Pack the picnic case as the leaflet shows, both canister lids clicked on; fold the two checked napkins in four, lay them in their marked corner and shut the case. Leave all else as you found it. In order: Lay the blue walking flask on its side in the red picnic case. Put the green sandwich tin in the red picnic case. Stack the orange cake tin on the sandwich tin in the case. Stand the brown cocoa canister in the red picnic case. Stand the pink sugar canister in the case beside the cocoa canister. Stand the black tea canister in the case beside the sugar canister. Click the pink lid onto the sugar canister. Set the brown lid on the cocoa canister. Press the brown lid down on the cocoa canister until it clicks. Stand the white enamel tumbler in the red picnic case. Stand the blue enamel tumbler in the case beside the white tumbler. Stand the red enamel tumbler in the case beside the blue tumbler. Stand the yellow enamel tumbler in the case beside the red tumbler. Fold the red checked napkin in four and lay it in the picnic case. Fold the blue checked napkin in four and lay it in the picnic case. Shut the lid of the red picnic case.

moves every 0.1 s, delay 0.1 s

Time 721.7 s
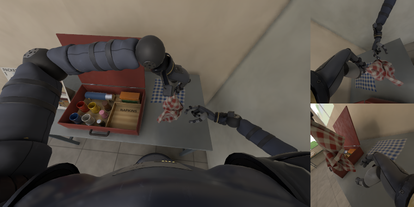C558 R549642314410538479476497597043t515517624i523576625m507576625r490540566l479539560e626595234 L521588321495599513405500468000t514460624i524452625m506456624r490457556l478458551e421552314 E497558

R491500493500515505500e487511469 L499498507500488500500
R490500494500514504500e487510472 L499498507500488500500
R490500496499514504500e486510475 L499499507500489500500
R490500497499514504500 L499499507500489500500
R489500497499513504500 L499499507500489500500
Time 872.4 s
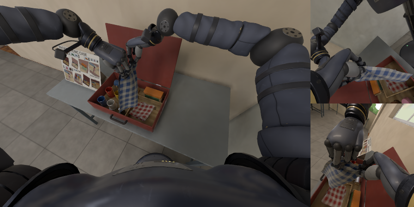C558 R474581355476597490413483547000t517544624i525550626m506546624r490543556l478542551e580542319 L466583337522597510410517541000t513459624i524453624m507447626r490457556l478458551e387521286 E497558

R500501502 L499506500
R500501502501500500500 L500506501
R500500503 L500506501
R500500503 L500506501
R500500503501501500500 L499506501
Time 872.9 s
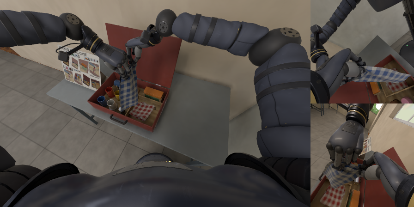C558 R473582356476597491413483547000t517544624i525551626m506546624r490543556l478542551e580543320 L465585338523597510410517541000t513459624i524453624m507447626r490457556l478458551e387523287 E497558

L499506500
R500499502 L500505500
L500505500
R501499503501500500500 L500504500
L500503499
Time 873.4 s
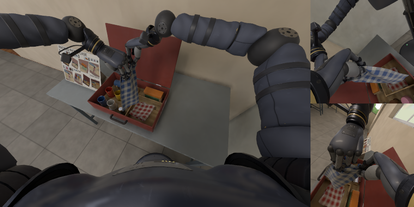C558 R473583357476597492414483547000t517544624i525551626m506546624r490543556l478542551e579543320 L465587339523597510410517541000t513459624i524453624m507447626r490457556l478458551e388524288 E497558

hold
R501498501500500500500
hold
hold
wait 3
L500501498500500500500
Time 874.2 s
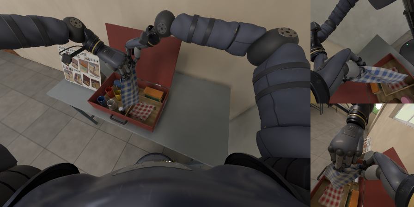C558 R472583357477597492413483547000t517544624i525551626m506546624r490543556l478542551e579543320 L465588340523597510410517541000t513459624i524453624m507447626r490457556l478458551e388524288 E497558

L500502498502500499500
R501498502500500500500 L500502497504501499500
L500502497506501498500
L499501497506500498500
R501498501500500499500 L499502498507500498500
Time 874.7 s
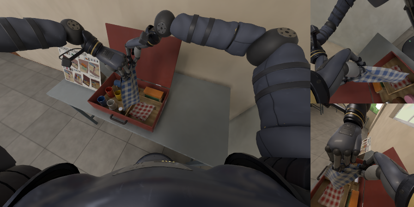C558 R472583357477597492413483547000t517544624i525551626m506546624r490543556l478542551e579543320 L465588340525595517410516542000t513458624i524453624m507447626r490457556l478458551e386525286 E497558

R501499502 L500502498508500497500
L500502498509500497500
R501499501499500500500 L500502498509500497500
R501499501 L500502498509500497500
R501500501499500499500 L500502498509500497500
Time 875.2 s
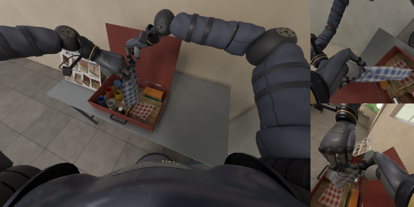C558 R473583358478597492413484547000t517544624i525551626m506546624r490543556l478542551e578543320 L465589340530589533411514543000t513458624i524453625m507447626r490457556l478458551e380528280 E497558

L500502498510500497500
R500500501 L499501499509500497500
L499501499508500497500
L500501499508500497500
R500500500500500499500 L500501499507500497500
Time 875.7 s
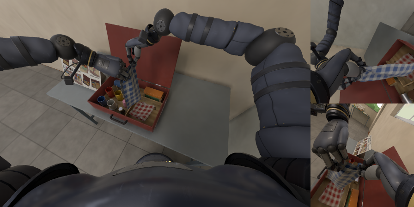C558 R473583358479597491413485547000t517544624i525551626m506546624r490543556l478542551e578543320 L465589340535581547412511545000t513458624i524453625m507447626r490457556l478458551e375532275 E497558

L500500499505500498500
L500500500503500499500
R500500500
hold
hold
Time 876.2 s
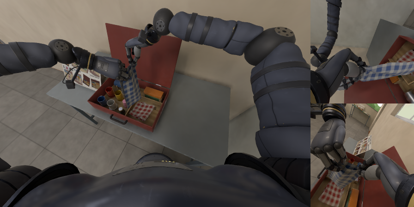C558 R473584358480597491413486547000t517544624i525551626m506546624r490543556l478542551e577543320 L465589340536578551412511546000t513458624i524453625m507447626r490457556l478458551e374533274 E497558

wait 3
R499502500500499500500 L500503499500499500500
R499505501 L500506500500498500500
R498507501499499499500e496501501 L500508500501498500500
R498508501e496500501 L501509500501497501500
R498509501500498499500 L500509499501497501500
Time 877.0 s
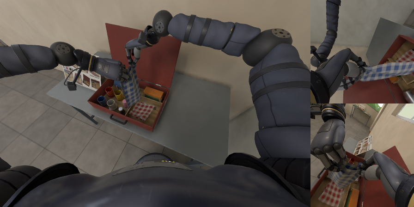C558 R472586359481598490412487546000t517544624i525551626m506546624r490543556l478542551e576544321 L465592340535577553411510544000t513458624i524453625m507447626r490457556l478458551e374534274 E497558

R498510501 L501509499501497500500
R498510501500498500500 L501511500501496500500
R497510502500498500500 L500512500501496500500
R497510502500498499500 L500512500501496500500
R497511501 L500512500501496500500
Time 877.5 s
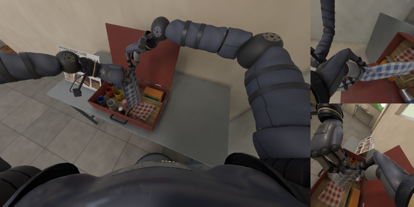C558 R471591359482598489410488542000t517544624i525551626m506546625r490543556l478542551e573548322 L465598340531577557408509538000t513458624i524453625m507447626r490457556l478458551e374535274 E497558

R498511501500499499500 L500512500501497501500
R498511501500498499500 L501512499501497501500
R498510501 L501512500
R499510501500499500500 L501511500500498500500
R500510501 L500511500
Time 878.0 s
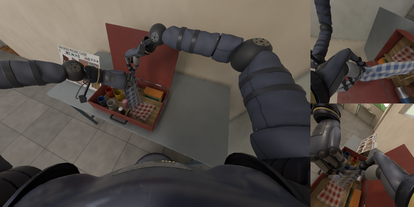C558 R469597360483598488409489540000t517544624i525551626m506546625r490543556l478542551e571551322 L465604341527576559406508533000t513458624i524453625m507447626r490457556l478458551e374536276 E497558

R500509501 L500511500
R500508500 L500510500
R500508500 L500508500
R501507500 L500507500
R501506501e500499500 L500506500
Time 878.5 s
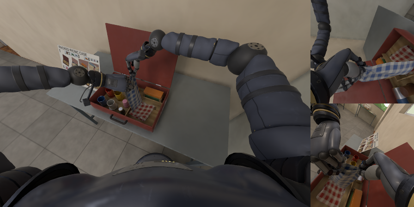C558 R469602360483598488409489540000t517544624i525551626m506546625r490543556l478542551e571554322 L465609341526576559406508532000t513458624i524453625m507447626r490457556l478458551e375539277 E497558

Re500497500 L500504500
hold
L500500499
hold
hold
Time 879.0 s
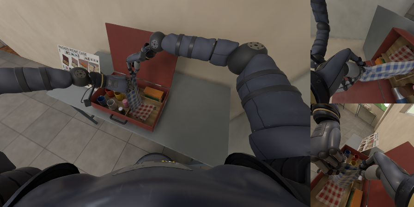C558 R469603360483598488409489540000t517544624i525551626m506546625r490543556l478542551e571553322 L465610341526576559405508532000t513458624i524453625m507447626r490457556l478458551e375540277 E497558

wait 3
R500504500 L501505499
R501509499 L501510499
R502511499 L502512499
R503510499 L503511499
R504509499 L504509498
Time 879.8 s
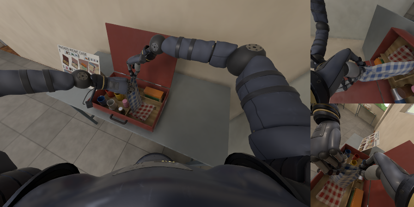C558 R470606360483598488409489540000t517544624i525551626m506546625r490543556l478542551e571555322 L465614341526576559405508532000t513458624i524453625m507447626r490457556l478458551e375542278 E497558

R506508498 L506508497
R507507496 L508507496
R508506496 L508507495
R509505496 L508505495
R509504496 L509504496
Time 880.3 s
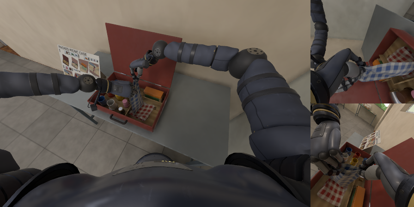C558 R473611358483598488409489540000t517544624i525551626m506546625r490543556l478542551e575557321 L469618339526576559405508532000t513458624i524453625m507447626r490457556l478458551e377543282 E497558

R509503497 L509504496
R510503496 L508504496500501500500
R510503496500501500500 L508503496500502500500
R510503496500501501500 L508503496500502500500
R510503496500501501500 L509504496500502499500
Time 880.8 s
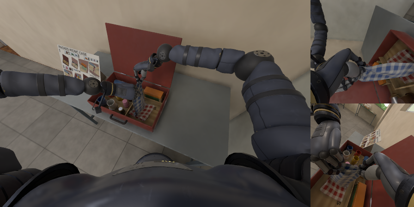C558 R478613356483598489409489541000t517544624i525551626m506546625r490543556l478542551e581558319 L474620337527576559406508533000t513458624i524453625m507447626r490457556l478458551e380543285 E497558

R511503495 L509504496500502499500
R511504495500501500500 L509504496500502500500
R511505495500501501500 L509505495500503500500
R512506495500501501500e512500495 L510506495500503499500
R512507495500501501500e512498495 L510507495500503499500
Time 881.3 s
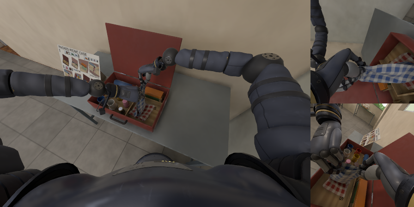C558 R484616354481598489410487542000t517544624i525551626m506546625r490543556l478542551e588559317 L479623335531576558408509537000t513458624i524453625m507447626r490457556l478458551e382546288 E497558

R511507495501502501500e511501495 L509508496500503500500
R512509495e512505494 L508509496500502500500
R512509495e512503494 L509510496500502500500
R512510496500501500500 L509511496500503499500
R511511496500501501500 L509511496
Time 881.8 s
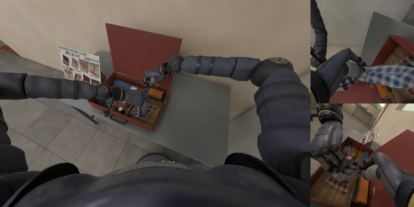C558 R490620352480597490411486544000t517544624i525551626m506546624r490543556l478542551e593560315 L483627333533576556409509541000t513458624i524453625m507447626r490457556l478458551e384550291 E497558

R511512495500501501500 L509512496500502500500
R511512495 L509513495500502500500
R512513495500501500500 L510513495500502500500
R512514495 L510514495
R511514495500501500500 L511515495499501500500
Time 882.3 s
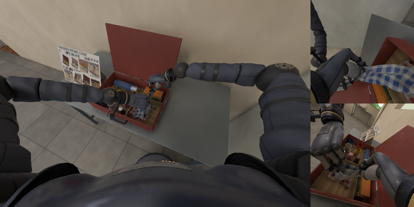C558 R496627349479597491412485546000t517544624i525551626m506546624r490543556l478542551e598563311 L488634331536576555411510545000t513458624i524453625m507447626r490457556l478458551e387556294 E497558

R511514495 L510515495499501500500
R511515495 L511514495
R512514495 L511514495
R511513495 L510514495
R510512496 L509513495
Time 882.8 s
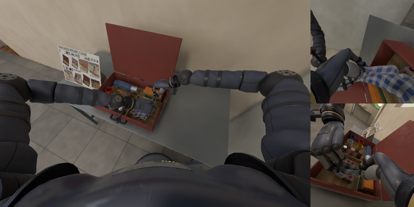C558 R503635346479597491413485547000t517544624i525551626m506546624r490543556l478542551e603568307 L495643328537576554412510546000t513458624i524453625m507447626r490457556l478458551e394563299 E497558

R509511497 L509511496
R507510497e505501496 L508510496
R506508497e504500497 L506509497
R504504499e503499498 L503505498
hold
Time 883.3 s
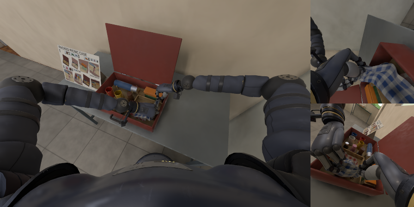C558 R507641344479597491413485547000t517544624i525551626m506546624r490543556l478542551e605569305 L499648326537576554412510546000t513458624i524453625m507447626r490457556l478458551e397567300 E497558

R500500500501500500500
hold
hold
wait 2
L500500500
hold
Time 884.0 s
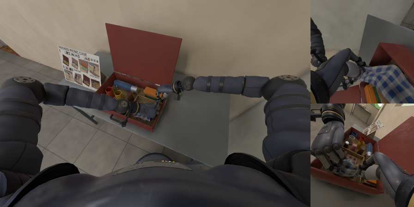C558 R507641344478597492413485547000t517544624i525551626m506546624r490543556l478542551e605569305 L499649326537576554412510546000t513458624i524453625m507447626r490457556l478458551e397567300 E497558

hold
R501498500500500501500 L501498500
R502496500 L502496499501500500500
R504494499500500501500 L502495499501499501500
R505493498501500501500 L502494499
R505492498501501502500 L503493499501499502500
R505492498501501502500 L503493498501499502500
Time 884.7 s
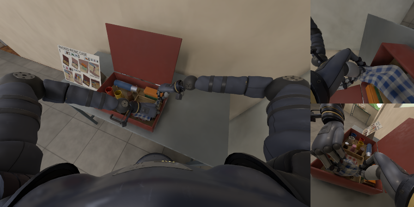C558 R508639344477597492413483547000t517544624i525551626m506546624r490543556l478542551e607569304 L500646326536576555411509545000t513458624i524453625m507447626r490457556l478458551e399564302 E497558

R505492498501500502500 L504492498500498502500
R506492498501500502500 L503492498500498502500
R506492498 L503492498
R505492498501500501500 L503492499501499501500
R505491498501500502500 L503492499501498502500
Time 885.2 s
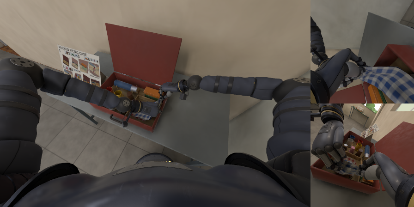C558 R511635343473596494414479547000t517544624i525550626m506546624r490543556l478542551e612567300 L502642325532576557410506543000t513458624i524453625m507447626r490457556l478458551e405553307 E497558

R505492498 L503493499
R505494499500501501500 L503494499500499501500
R503495499501501501500 L502495498500499501500
R502496499501500501500 L500497499501499501500
hold
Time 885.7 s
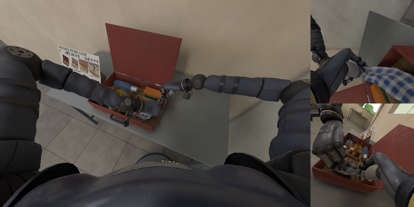C558 R513631342471596496415476547000t517544624i525550626m506546624r490543556l478542551e615566298 L503638325528576558409503541000t513458624i524453625m507447626r490457556l478458551e409547309 E497558

hold
hold
hold
L500500499
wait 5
R498497501 L498498500
R496495502 L497496501
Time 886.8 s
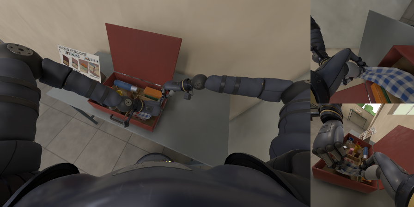C558 R514631342471596496415476547000t517544624i525550626m506546624r490543556l478542551e615566297 L503638325528576559409502540000t513458624i524453625m507447626r490457556l478458551e409547309 E497558

R495494502499499499500 L496495501
R495494502 L495494501
R494493503499499499500 L494493502
R493492503500499498500 L494493502
R492491503500499498500 L494493502
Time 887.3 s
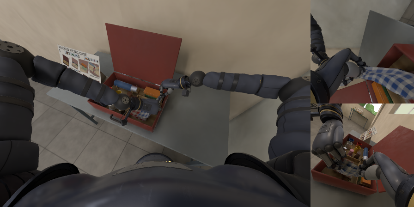C558 R510628344473596494414478546000t517544624i525550626m506546624r490543556l478542551e612565301 L500635326528576559409502540000t513458624i524453625m507447626r490457556l478458551e406544307 E497558

R492490503 L494492502499499500500
R491489504499499499500 L494490503
R491489504499499498500 L493490503500499500500
R490489504499499498500 L492489502500499500500
R490488504e492491508 L492489502500499500500
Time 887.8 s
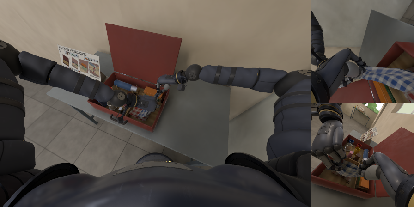C558 R505622345476597492413482545000t517544624i525551626m506546624r490543556l478542551e608562305 L497629328527576559408503539000t513458624i524453625m507447626r490457556l478458551e402540304 E497558

R489487504499499499500 L492488503500498500500
R489487504499499498500 L492487503
R489485504499499498500 L492486503500499499500
R490484505500499498500 L492485504500499499500
R490484505500498498500 L492484504500498500500
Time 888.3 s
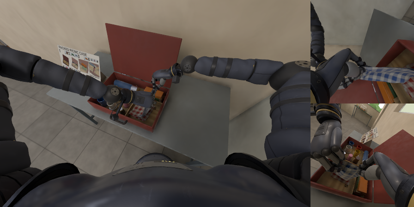C558 R500616347479597491412485544000t517544624i525551626m506546624r490543556l478542551e603558308 L493623329526576559407504537000t513458624i524453625m507447626r490457556l478458551e398535301 E497558

R490484504 L493484503
R491484503499499499500 L495485502499499500500
R493485503499499498500 L496485502500499499500
R495486502499499498500 L497486501500499499500
R496487501 L499488500500499500500
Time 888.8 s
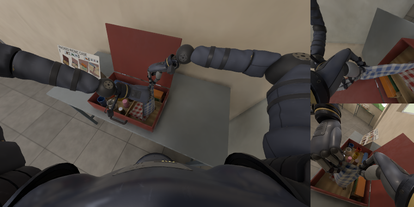C558 R496607349482598489410488542000t517544624i525551626m506546624r490543556l478542551e598554312 L489614331526576560406505534000t513458624i524453625m507447626r490457556l478458551e395528296 E497558

R500490500499499499500 L502490498500499500500
R503492499499499498500e500492501 L505492497500499500500
R505493498e503493499 L507494497500498500500
R506495497500499499500e504495498 L508496497
R507497497499499499500 L508497496
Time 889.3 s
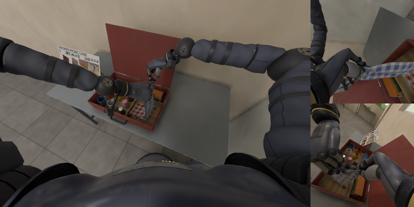C558 R497603349484598488409491541000t517544624i525551626m506546624r490543556l478542551e598551312 L491611330524576560405505532000t513458624i524453625m507447626r490457556l478458551e397524296 E497558

R507497497499499499500 L509498496
R507498496 L508498496500499500500
R507498497500499499500 L507498496
hold
hold
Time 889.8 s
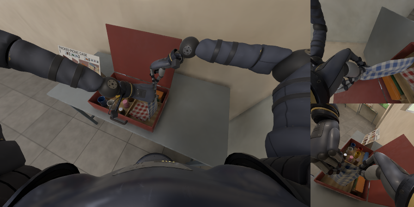C558 R500603347486598487408493540000t517544624i525551626m506546624r490543556l478542551e601551311 L495610328523576560405504531000t513458624i524453625m507447626r490457556l478458551e401521298 E497558

hold
hold
hold
hold
L501500499
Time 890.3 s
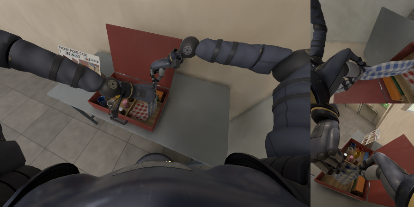C558 R500603347487598487408493539000t517544624i525551626m506546624r490543556l478542551e601551311 L495610328524576561405505531000t513458624i524453625m507447626r490457556l478458551e402521299 E497558

hold
hold
hold
hold
hold
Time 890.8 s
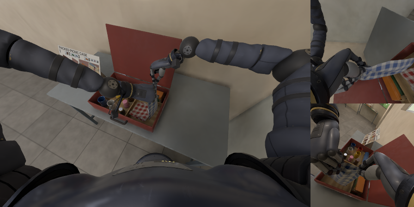C558 R500603347487598487408493539000t517544624i525551626m506546624r490543556l478542551e601551311 L496610328524576560405505531000t513458624i524453625m507447626r490457556l478458551e402521299 E497558

L500500500
hold
hold
R500507500 L500507500
R500514500 L500514500e501512504
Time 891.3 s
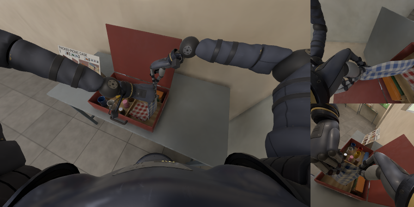C558 R500603347486598487408493539000t517544624i525551626m506546624r490543556l478542551e601551311 L496610328524576561405505531000t513458624i524453625m507447626r490457556l478458551e402522299 E497558

R500516500e499506501 L500516500e501514505
R500514500 L500515500e500512505
R499510500 L499512500e500510504
R499510500 L499510499e499509503
R498507501 L497507500e497508501
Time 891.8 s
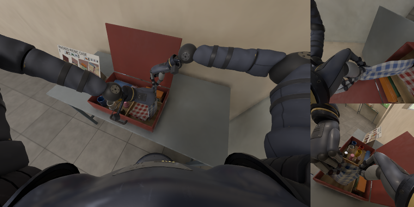C558 R500610347486598487408493539000t517544624i525551626m506546624r490543556l478542551e600554311 L495617328524576560405505531000t513458624i524453625m507447626r490457556l478458551e402528301 E497558

R496506502 L495506501e495507499
R493504503 L493505503e492506497
R491503503 L492504503e493506497
R491503503 L491503503e492505496
R491503504 L490503503e491506495
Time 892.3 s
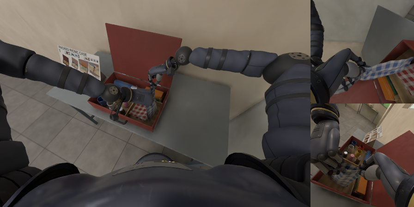C558 R497613349487598487408493539000t517544624i525551626m506546624r490543556l478542551e597555313 L492620329524576560405505531000t513458624i524453625m507447626r490457556l478458551e398531300 E497558

R491502504 L490503504500501499500e487507493
R490501504500500499500 L490502504e488507493
R489501505 L489502504499501500500e487509492
R489501505 L489502505500502500500e487509492
R489503504500501499500 L488503505500502500500
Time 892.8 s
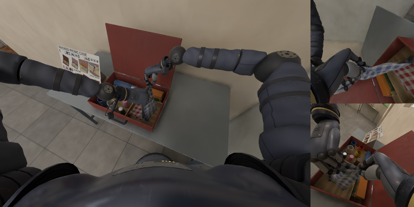C558 R491614351488598486408494539000t517544624i525551626m506546624r490543556l478542551e591556316 L486621332526576560406506533000t513458624i524453625m507447626r490457556l478458551e392536296 E497558

R489503505 L487504505500502500500
R488503505499500499500 L487504505
R488504505 L486504505500502499500
R488505505 L486505505499502499500
R488505505500501499500 L486506505499502500500
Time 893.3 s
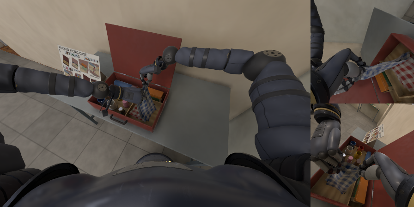C558 R485617354489598485408496540000t517544624i525551626m506546624r490543556l478542551e584557319 L479624335528576558407507537000t513458624i524453625m507447626r490457556l478458551e384543290 E497558

R488506506 L487507506500503500500
R488507505500500499500 L487507505
R488508505499500499500 L486509505500502500500
R488509505 L487510506500502500500
R488510505500501499500 L487511505500502499500
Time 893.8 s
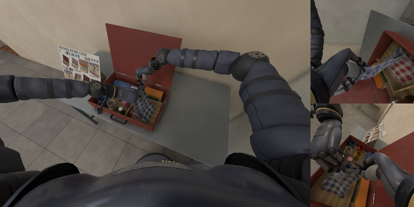C558 R479620356491598484409498541000t517544624i525551626m506546624r490543556l478542551e577559321 L472628337531576557409506540000t513458624i524453625m507447626r490457556l478458551e380549286 E497558

R488510506 L487511505500502499500
R489511505500500499500 L488511505500502500500
R489511504500500499500 L488512504500502500500
R490511504 L489512504
R491511504e486504502 L490512504499501500500
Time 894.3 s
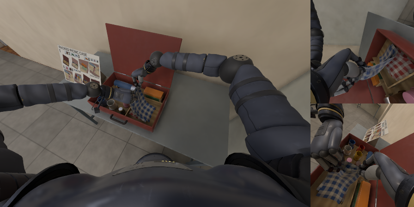C558 R472627359492598484409500542000t517544624i525551626m506546624r490543556l478542551e567564322 L465634340534576556410508544000t513458624i524453625m507447626r490457556l478458551e377559281 E497558

R491511505 L491512504
R491511505 L491512504
R491512504 L491512503
R492513503 L491513503
R492513503 L492514503
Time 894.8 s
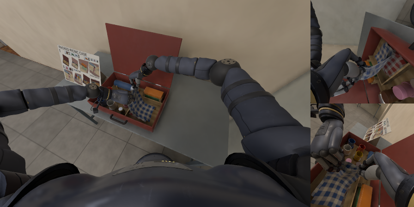C558 R467633361492598484409500542000t517544624i525551626m506546624r490543556l478542551e562566322 L461640342534576555411508544000t513458624i524453625m507447626r490457556l478458551e377563280 E497558

R493513504 L492513503
R493512503 L492514503
R493512503 L493513502
R496507502 L497508501
R499502501 L499503500
